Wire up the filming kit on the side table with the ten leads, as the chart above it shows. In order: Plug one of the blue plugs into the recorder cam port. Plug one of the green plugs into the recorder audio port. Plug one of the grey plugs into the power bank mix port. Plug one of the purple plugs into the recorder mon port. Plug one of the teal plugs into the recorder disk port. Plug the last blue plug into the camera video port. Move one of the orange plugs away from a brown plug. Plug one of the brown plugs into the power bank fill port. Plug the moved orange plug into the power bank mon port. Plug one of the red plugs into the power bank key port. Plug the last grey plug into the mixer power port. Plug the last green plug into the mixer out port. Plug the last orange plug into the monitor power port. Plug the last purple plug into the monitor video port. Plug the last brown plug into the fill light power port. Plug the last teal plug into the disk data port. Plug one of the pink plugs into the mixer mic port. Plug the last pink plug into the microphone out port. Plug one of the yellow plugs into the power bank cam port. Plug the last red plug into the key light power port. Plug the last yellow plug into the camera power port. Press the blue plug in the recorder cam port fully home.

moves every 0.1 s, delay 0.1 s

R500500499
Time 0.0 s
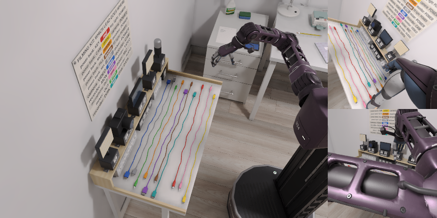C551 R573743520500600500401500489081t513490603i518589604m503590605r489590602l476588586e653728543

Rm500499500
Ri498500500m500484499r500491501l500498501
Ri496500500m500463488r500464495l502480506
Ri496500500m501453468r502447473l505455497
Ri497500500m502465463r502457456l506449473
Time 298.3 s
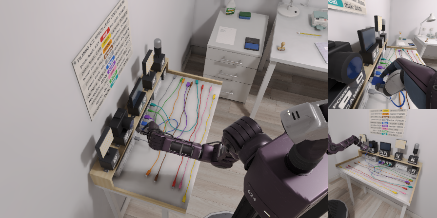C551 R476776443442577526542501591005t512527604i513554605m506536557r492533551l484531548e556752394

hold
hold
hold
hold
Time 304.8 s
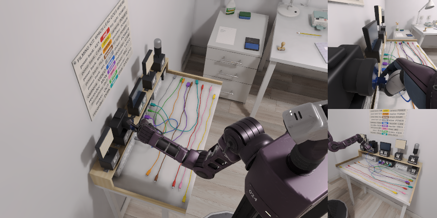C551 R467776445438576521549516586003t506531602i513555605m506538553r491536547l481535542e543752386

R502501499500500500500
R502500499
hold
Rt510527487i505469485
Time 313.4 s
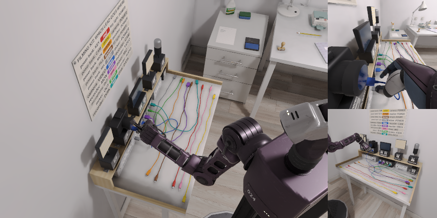C551 R475772443442578522553515584012t511522604i512558606m506537558r492534552l483532548e545754379

R529503489502475500500r500500503l500500501
R526513489503468500500m500500502
R521519490503465500500t501500500m500500502r500500502
R516521491503465500500l500501501
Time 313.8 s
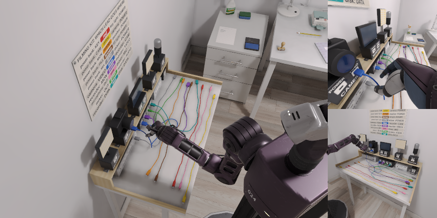C551 R485776438437578501515511598012t512522605i513557606m505537560r492534555l482532549e569754384

R514522492503465501500m500500502
R512522492503464502500m500500502e547473547
R510522492503465502500e537467555
R508524492503465502500e523460562
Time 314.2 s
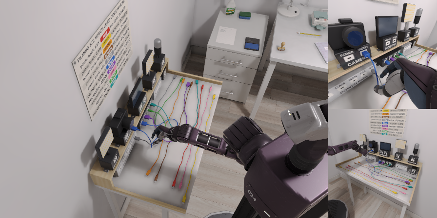C551 R490785434442577474467507594012t513522605i513557606m505536562r492534556l482533550e588744401

R506526491502464502500e507452571
R504528491502465503500e483444579
R502531490502466503500
R499531487501471502500
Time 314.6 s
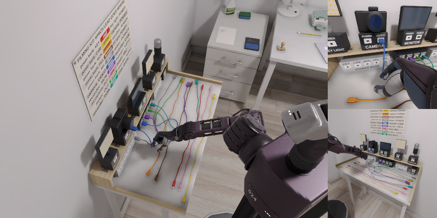C551 R493797429457576451426502567012t513522605i513557606m505536562r492534556l482533550e582724430

R495527484501477501500
R493518483501486500500
R493509485
R496503491
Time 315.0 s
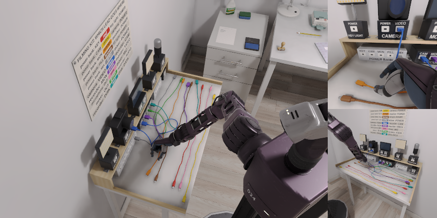C551 R491805423468576444413500550012t513522605i513557606m505536562r492534556l482533550e567721436

hold
hold
hold
hold
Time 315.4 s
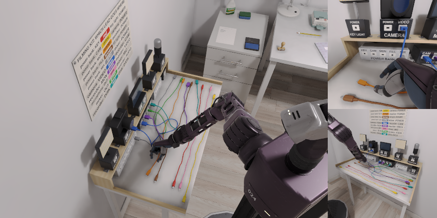C551 R491805423468576444413500550012t513522605i513557606m505536562r492534556l482533550e567721436

R500499498
R500499498
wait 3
R499500498 B500500499
R498500496500499500500 B500500497
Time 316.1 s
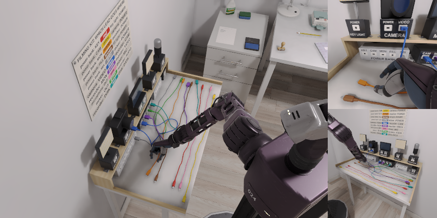C551 R491805422468576444413500550012t513522605i513557606m505536562r492534556l482533550e567721436

R497500495 B500500496
R496499495 B500500495
R496499494501499500500 B500500493
R496499492501498500500 B500500492
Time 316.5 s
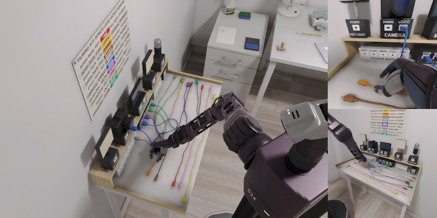C551 R490805422468576444414500550012t513522605i513557606m505536562r492534556l482533550e568722436

R495500491500497500500 B500500491
R493500491 B500500490
R492500490500498500500 B499500488
R492499488500497500500 B499500487
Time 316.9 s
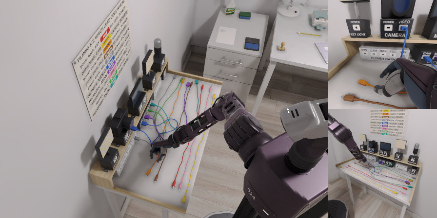C551 R490805422468576444413500550012t513522605i513557606m505536562r492534556l482533550e568723436

R492499488500497500500 B500500486
R491499487500497500500 B500500485
R490500486500496500500 B500500484
R490500485500496500500 B500500484
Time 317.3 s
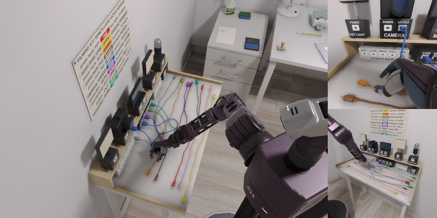C551 R491805423468576444413500550012t513522605i513557606m505536562r492534556l482533550e570724437

R489499485500496500500 B500500483
R489499484501496500500 B499500481
R488499483501496500500 B499500480
R488500482500496500500 B500500480
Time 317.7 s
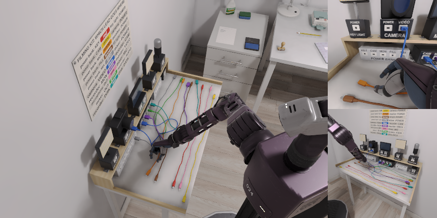C551 R490805423468577444413500550012t513522605i513557606m505536562r492534556l482533550e572725438

R488500482500495500500 B500500479
R487500481500495500500 B500500478
R486499481500495500500 B499500478
R486499480500495500500 B499500477
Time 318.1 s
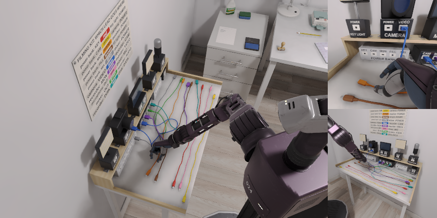C551 R490805422468576444413500550012t513522605i513557606m505536562r492534556l482533550e573727439

R486499480500495500500 B500501476
R486499480500495500500 B500501476
R485499479500495500500 B500500476
R486500479500495500500 B499500476
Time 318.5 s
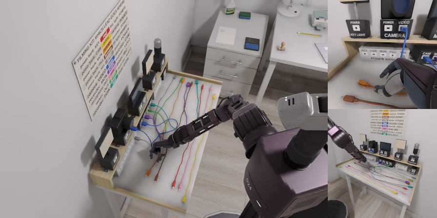C551 R490805422468576444413500550012t513522605i513557606m505536562r492534556l482533550e575729439

R486500480500494500500 B499500476
R486499480500494500500 B500500475
R485499479500495500500 B500500475
R485500479500495500500 B500500475
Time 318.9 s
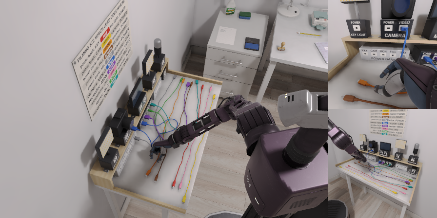C551 R491805422468576444413500550012t513522605i513557606m505536562r492534556l482533550e576730440

R486499479500495500500 B499500476
R486499480500494500500 B499500476
R486499480500494500500 B500500477
R486499480500495500500 B500500476
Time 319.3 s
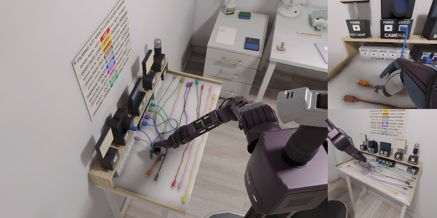C551 R491805422468576444413500549012t513522605i513557606m505536562r492534556l482533550e577731441

R486500480500495499500 B500500476
R486500480500495500500 B499500477
R487499482500495500500 B499500478
R488499482500495500500 B500500479
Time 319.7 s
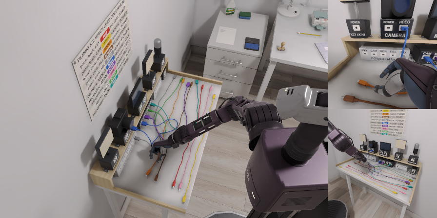C551 R490805422468576444413500550012t513522605i513557606m505536562r492534556l482533550e578733441

R488499483500495500500 B500500479
R487500482500496500500 B500500480
R488500483500496500500 B500500481
R489499484500496500500 B500500481
